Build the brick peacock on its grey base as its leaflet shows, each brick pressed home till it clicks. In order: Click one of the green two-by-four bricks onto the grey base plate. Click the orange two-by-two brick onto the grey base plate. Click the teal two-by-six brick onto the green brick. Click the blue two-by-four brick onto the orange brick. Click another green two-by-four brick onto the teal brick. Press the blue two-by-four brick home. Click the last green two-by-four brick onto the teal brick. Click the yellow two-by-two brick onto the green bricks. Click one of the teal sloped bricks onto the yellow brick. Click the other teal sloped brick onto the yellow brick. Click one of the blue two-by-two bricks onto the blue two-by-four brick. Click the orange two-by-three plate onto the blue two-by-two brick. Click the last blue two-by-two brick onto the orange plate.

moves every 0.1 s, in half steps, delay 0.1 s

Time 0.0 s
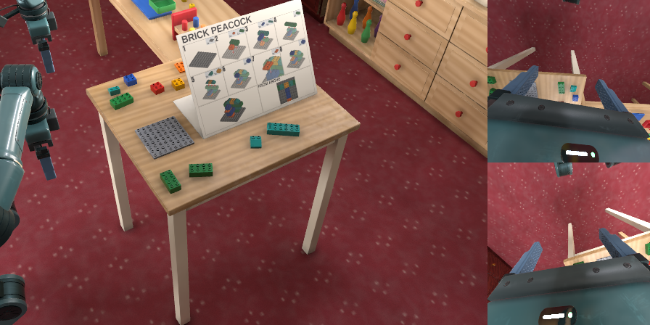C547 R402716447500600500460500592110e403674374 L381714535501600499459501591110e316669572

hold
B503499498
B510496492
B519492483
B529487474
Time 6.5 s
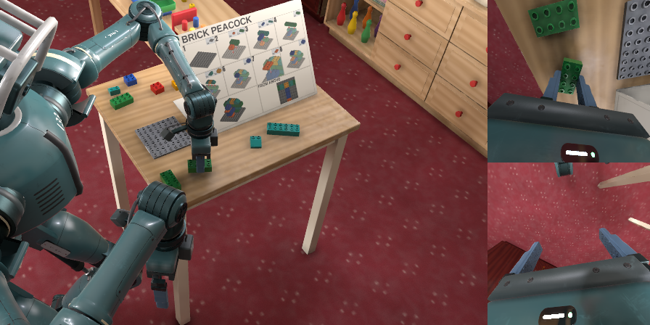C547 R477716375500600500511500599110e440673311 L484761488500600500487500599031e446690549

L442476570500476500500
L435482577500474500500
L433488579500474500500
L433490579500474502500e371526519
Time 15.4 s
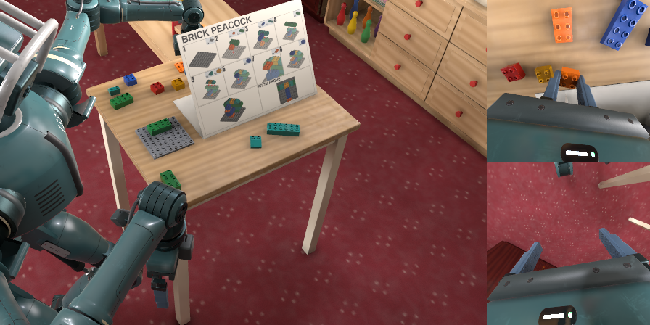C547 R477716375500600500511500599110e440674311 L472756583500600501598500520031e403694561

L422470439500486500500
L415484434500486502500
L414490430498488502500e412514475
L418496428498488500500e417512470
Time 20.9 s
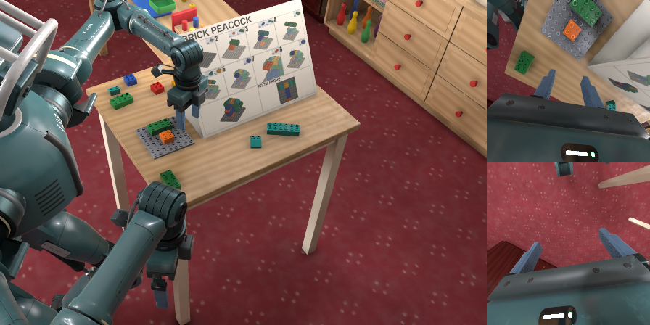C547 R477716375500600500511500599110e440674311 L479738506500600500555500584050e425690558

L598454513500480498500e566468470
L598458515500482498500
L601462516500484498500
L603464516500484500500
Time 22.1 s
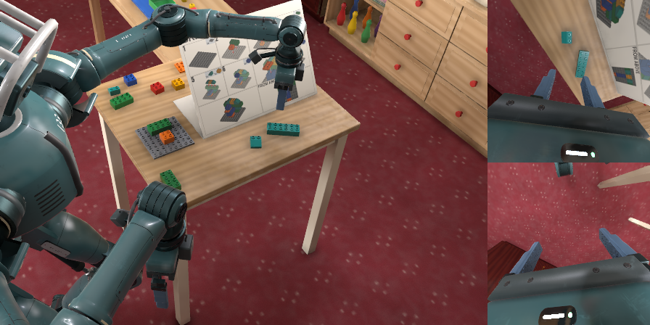C547 R477716375500600500511500599110e440674311 L539731520499600499515501599050e466682529

L514590534502484498500
L507576529502488498500
L504556522500492500500
L501536514500494500500
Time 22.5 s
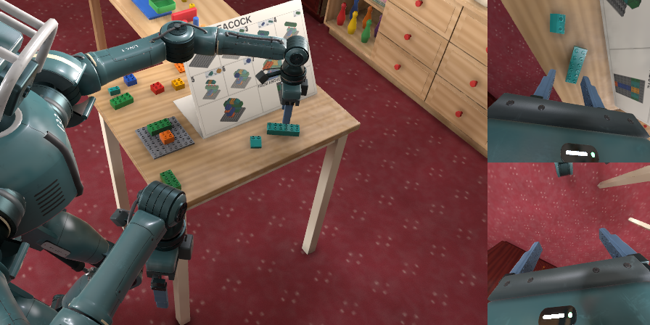C547 R477716375500600500511500599110e440674311 L544749526500600500502500600050e469690526

L499518506
hold
hold
hold
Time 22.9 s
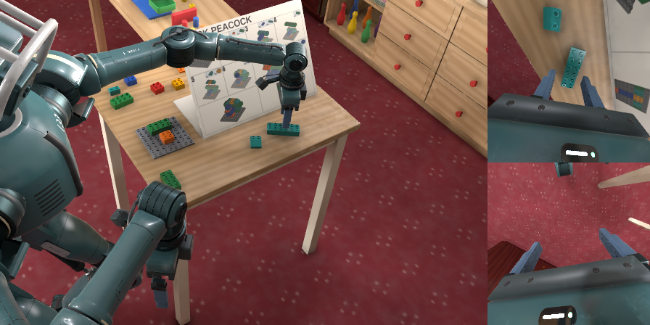C547 R477716375500600500511500599110e440674311 L544754528500600500500500600050e469693525

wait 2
L501516508500506500500
L503534514500510500500
L502546510e508516488
L503546504
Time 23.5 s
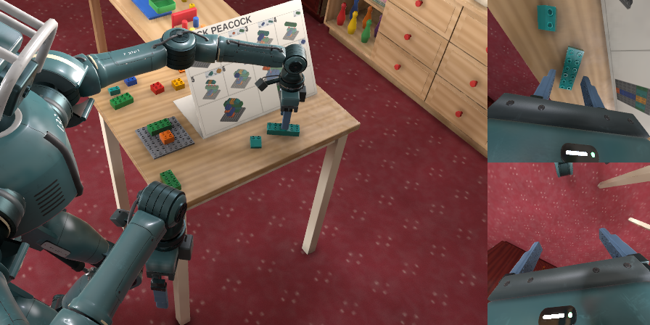C547 R477716375500600500511500599110e440674311 L544757530500600500503500600050e470695525

L502536500
L500526500
L500510500
hold
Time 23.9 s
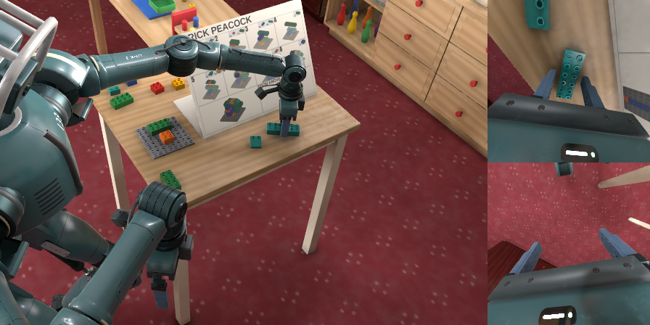C547 R477716375500600500511500599110e440674311 L544765530500600500504500600050e471698522

hold
L500500500500500500460
L500500500500500500460
L500500500500500500460
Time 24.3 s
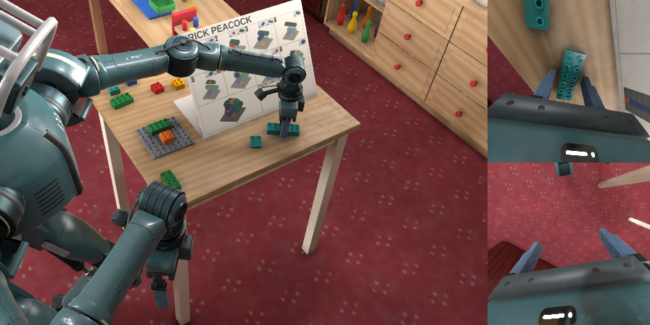C547 R477716375500600500511500599110e440674311 L544765530500600500504500600046e471698523

L500500500500500500463
hold
hold
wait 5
L498500500
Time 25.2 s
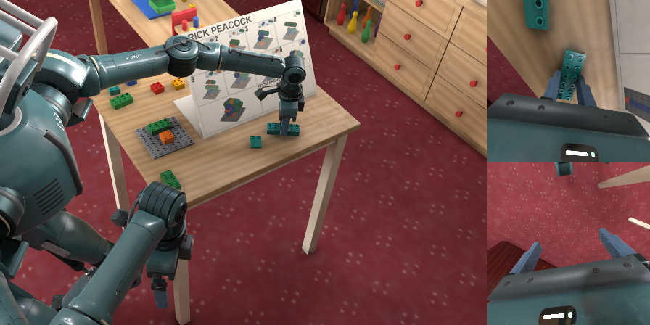C547 R477716375500600500511500599110e440673311 L544765530500600500504500600031e471698523

hold
hold
hold
L500480500
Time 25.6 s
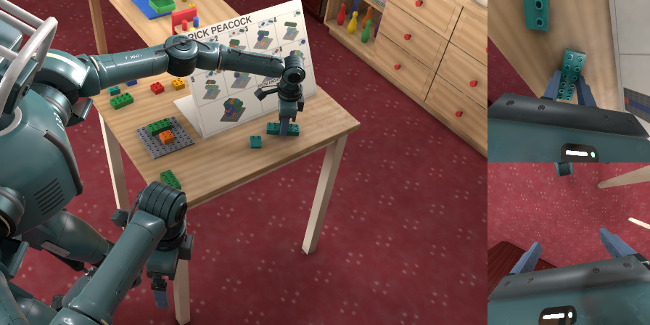C547 R477716375500600500511500599110e440673311 L544765530500600500504500600031e470698523

L500456500500498500500
L501428494500494500500
L500410488500490500500
L496398480500484500500
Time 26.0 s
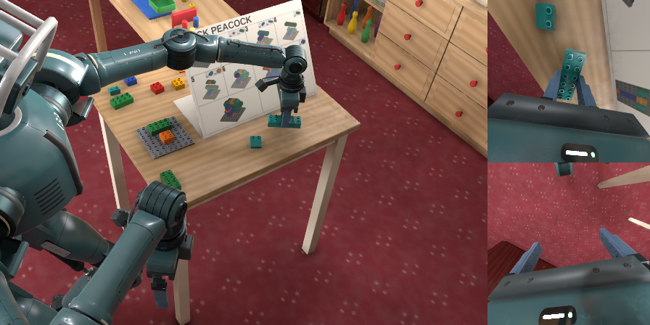C547 R477716375500600500511500599110e440673311 L544754529500600500501500600031e470694525

L489394475500478500500e490446512
L476398468500472500500e482446522
L459406465500470502500e467454532
L437422467500468502500e452468549
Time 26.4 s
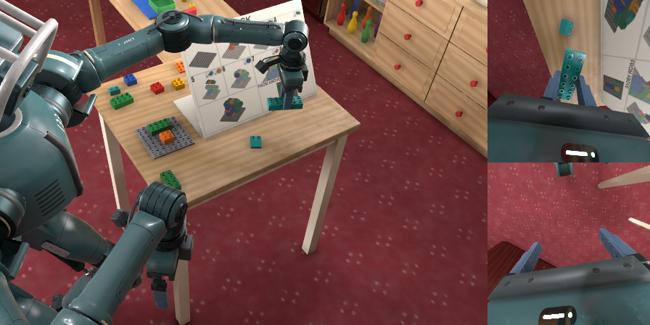C547 R477717375500600500511500599110e440674311 L541733524500600500484500599031e467683528

L419442466500468500500e444478559
L405466469500470500500e434490563
L397486470498470502500
L391502473498472502500
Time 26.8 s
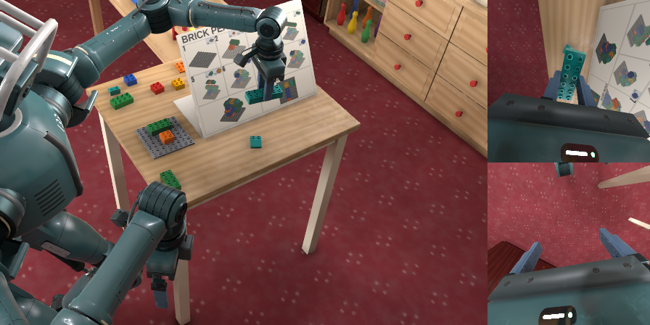C547 R477716375500600500511500599110e440674311 L523722516501600501462500593031e455678540

L392512477500474502500
L392520479500476502500
L393526481498478502500
L394530485498480500500
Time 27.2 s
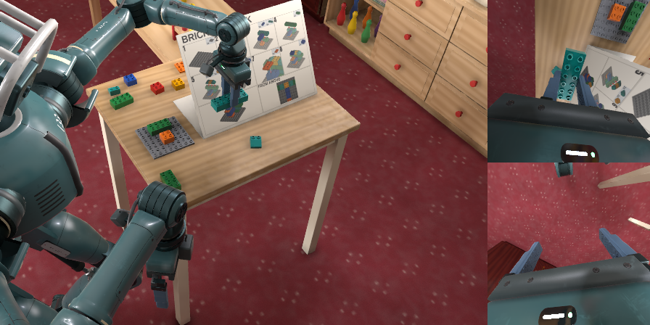C547 R477716375500600500511500599110e440674311 L500725511500600501445500584031e441682551

L394534489498482500500
L396540497500486502500
L397544506500492502500
L402550520
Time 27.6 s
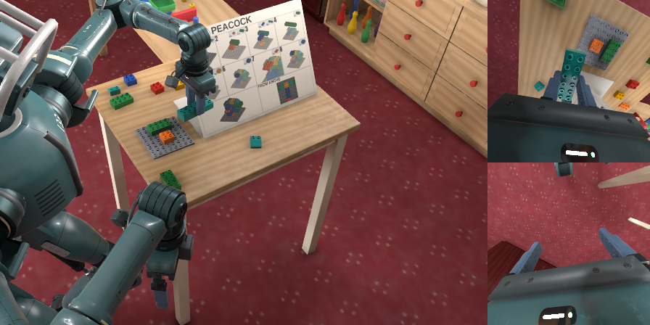C547 R477716375500600500511500599110e440674311 L478732509501600501436500577031e425689558

L408554533498504502500
L421560547498512502500e387544502
L433560555500516502500e389544494
L448558552500516500500
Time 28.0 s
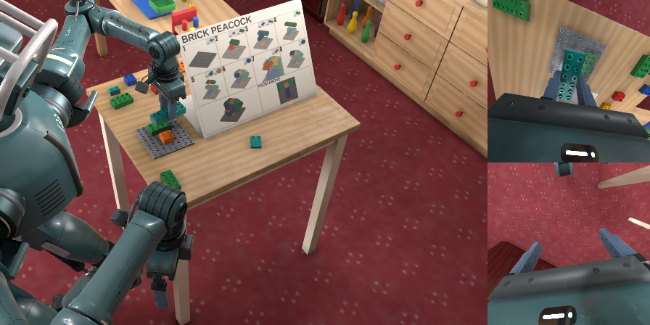C547 R477716375500600500511500599110e440674311 L460744517500600500440500580031e403697561

L463552543500514500500
L479542528500510502500
L492532512
L498518502
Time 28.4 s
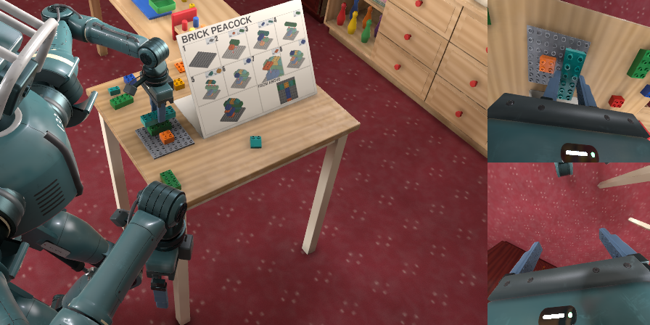C547 R477716375500600500511500599110e440674311 L453754525499600500447500585031e386701558

hold
hold
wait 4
L502504500
L504506499
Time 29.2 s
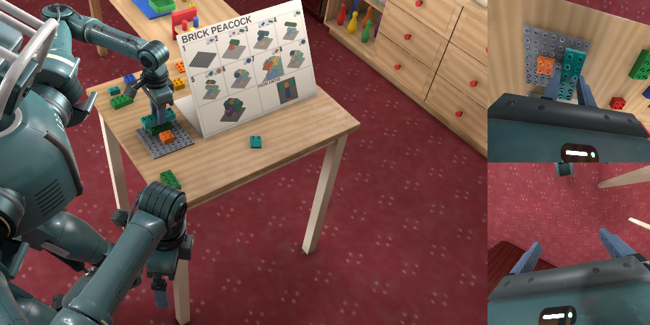C547 R477716375500600500511500599110e440674311 L453755525499600500447500585031e386701558

L502510500
L500512500
L500512500
L500510500
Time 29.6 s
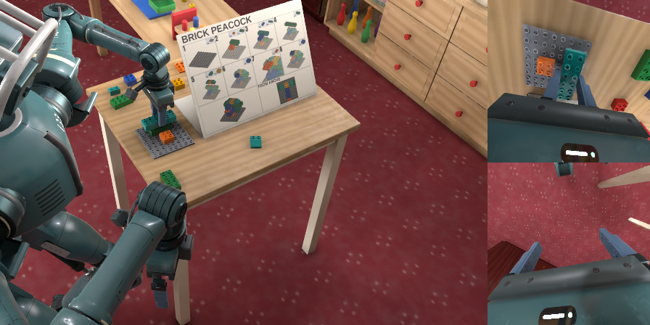C547 R477716375500600500511500599110e440674311 L453757525499600500447500585031e387701558

L500512500
L498520500
L496526501
L496528501500500500500e494506499
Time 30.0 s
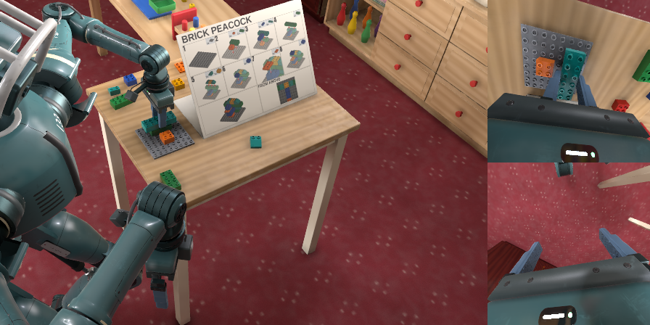C547 R476716375500600500511500599110e440674311 L454758525500600500447500585031e387700558

L496526501
hold
hold
L498512500
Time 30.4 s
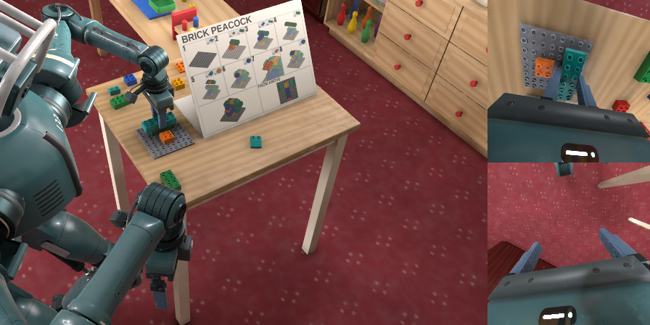C547 R476717375500600500511500599110e440674311 L454759525501600501447500585031e386701558

L500502500498500502514
L500500500
L500498500
hold
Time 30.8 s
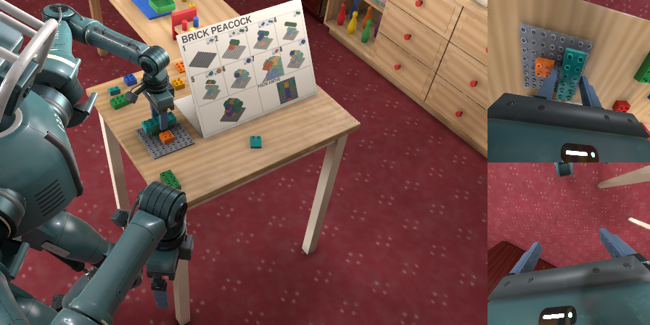C547 R477716375500600500511500599110e440674311 L454759525500600500447500585045e386701558

hold
hold
L500482500
L496464503500502500505
L470458516500514500500
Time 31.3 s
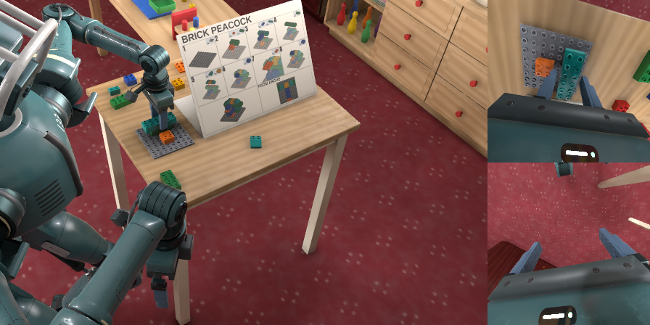C547 R477716375500600500511500599110e440674311 L454758525500600500447500585045e386701558

L443466533498528502500e426524473
L432480553498542502500
L440496570498552502500e412500461
L461504588499556504500e443476476
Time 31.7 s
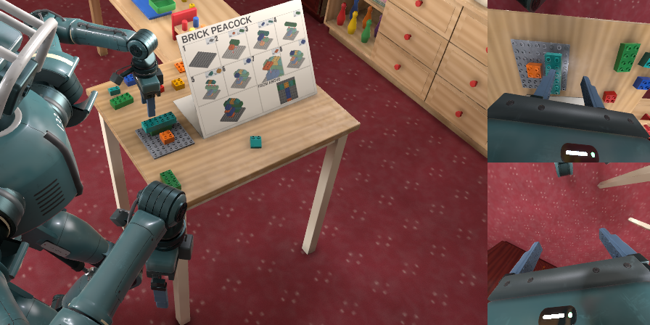C547 R477716375500600500511500599110e440674311 L444750531500600499464501593050e373704553

L488506600501556504500e482476493
L514506601500556502500e516484509
L532506598500556502500e536492520
L547506593502558502500e554492527
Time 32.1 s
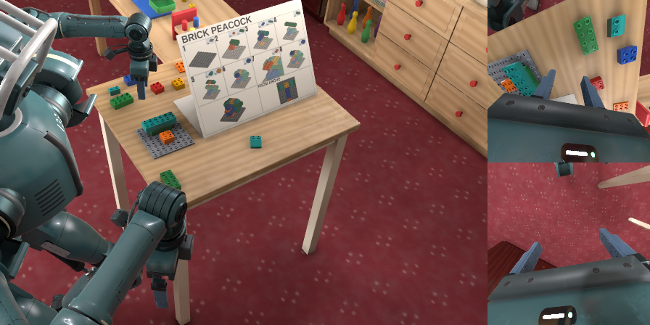C547 R477716375500600500511500599110e440674311 L440751551498600499503501600050e367701551

L555506590502558502500e564488529
L560506587502556502500e574486529
L566504584502556502500e578488526
L570504581502556502500e584486523
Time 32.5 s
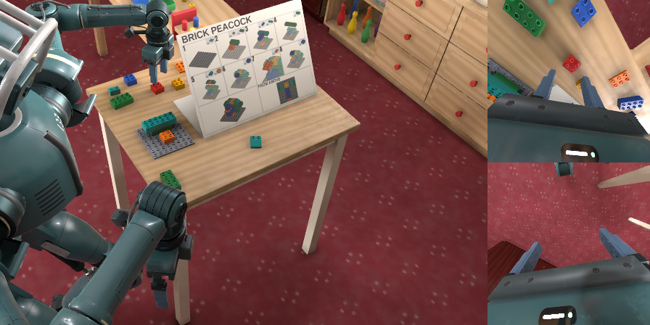C547 R477716375500600500511500599110e440674311 L450752571496600501543501590050e379698556

L574504580502556502500e589490518
L575506578504556499500
L577506577504558499500
L574504574504558501500
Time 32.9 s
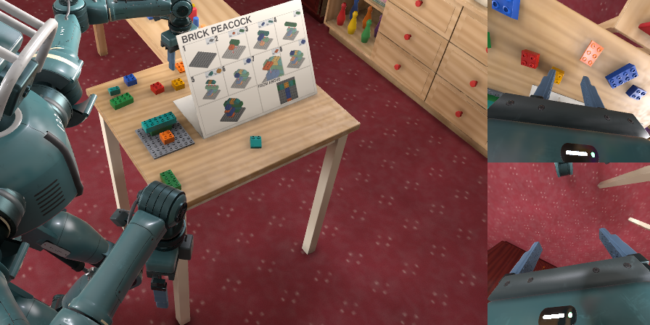C547 R477716375500600500511500599110e440674311 L465753588496600504575501566050e397696560

L574504572504556499500
L568504563504556499500
L556504551504554499500
L541504535504546499500
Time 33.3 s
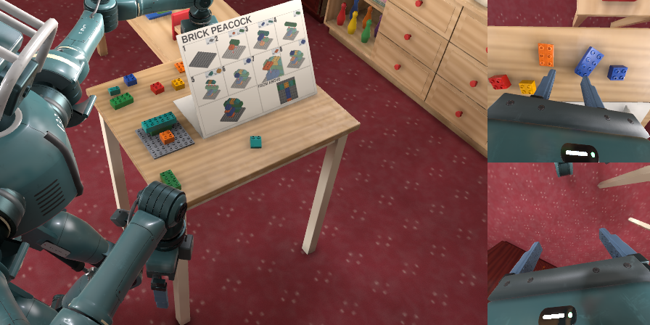C547 R477716375500600500511500599110e440674311 L479754603497600506595501530050e417693559

L527502524504534499500
L516500511502518500500
hold
hold
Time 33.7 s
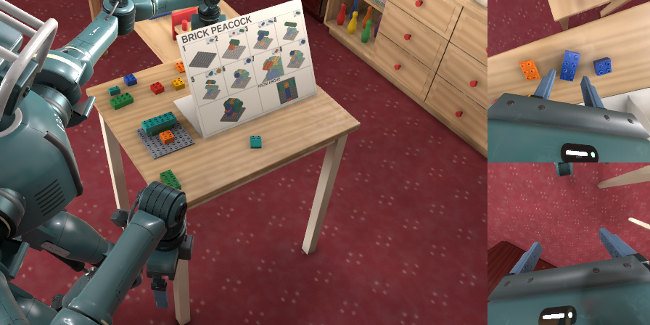C547 R477716375500600500511500599110e440674311 L485755609499600508600500505050e427693557

hold
hold
L500518502
L498534502
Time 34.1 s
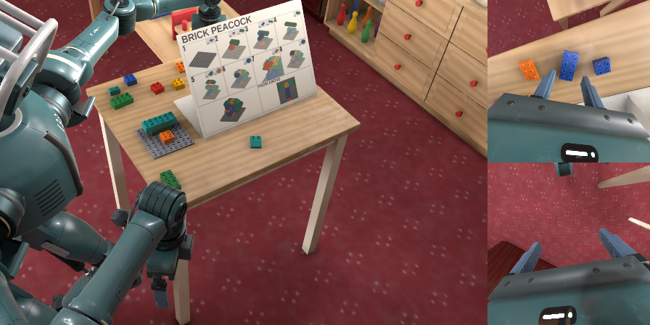C547 R477716375500600500511500599110e440674311 L485755609499600509600500505050e427693557

L498542502
L500538500
L502532500
L502522500
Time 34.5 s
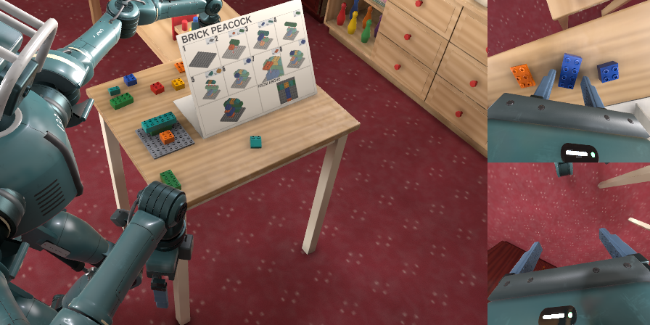C547 R477716375500600500511500599110e440674311 L485763609499600509600500505050e429694557

L500512500
hold
hold
L498500500500500500460
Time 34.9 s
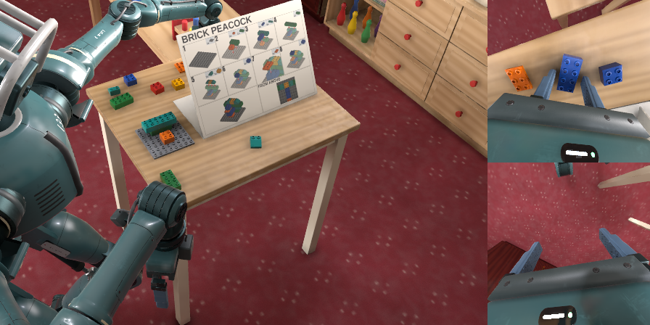C547 R477716375500600500511500599110e440674311 L485765609499600509600500505050e430695556

L498500500500500500460
L500498500500500500460
L500498500500500500462
L500500500
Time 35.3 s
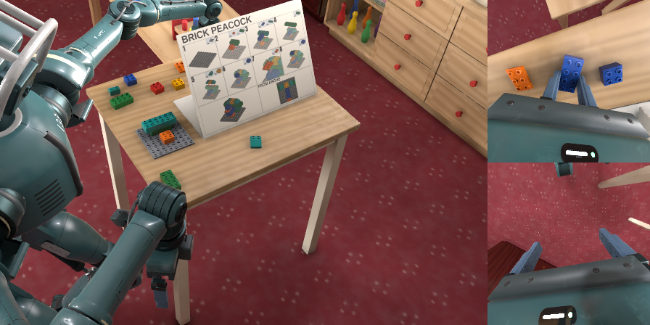C547 R477716375500600500511500599110e440674311 L485765609499600509600500505031e430695556

hold
hold
hold
L500484500500498500500
L497466496500494500500
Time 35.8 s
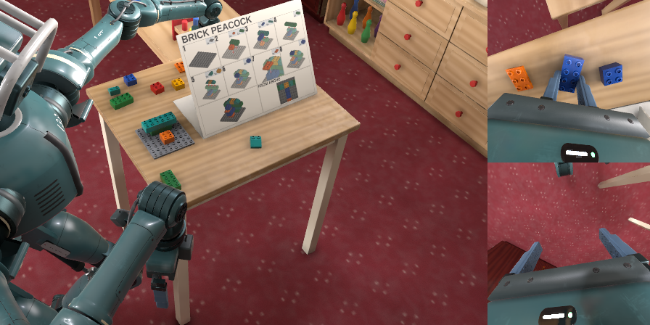C547 R477716375500600500511500599110e440674311 L485765609499600509600500505031e430695556

L489454484500478500500
L480452469500460500500
L470458459500450500500
L464468450500448500500
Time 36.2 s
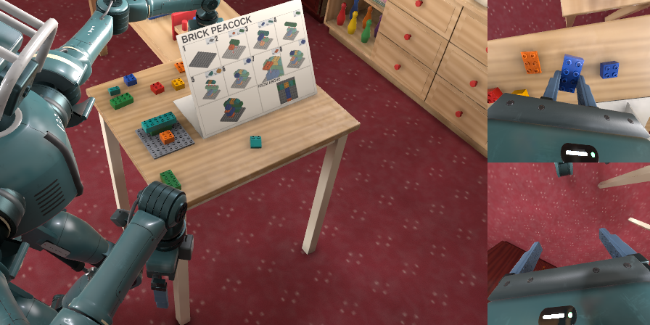C547 R477716375500600500511500599110e440674311 L482756605498600509597500525031e423693558

L464478446500446502500
L463482444498444502500
L464486448498444500500e454510502
L467488453498448500500e459512499
